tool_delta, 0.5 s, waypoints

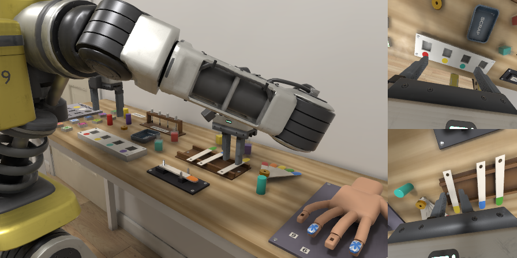R 106 333 726, 0 100 0, -71 0 70, 30. L -278 260 932, 0 100 0, 81 0 -59, 110. Base. Camera 377, 0 33 94, 100 -1 0

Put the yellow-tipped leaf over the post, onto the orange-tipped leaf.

R502499516500500500500 L500500500
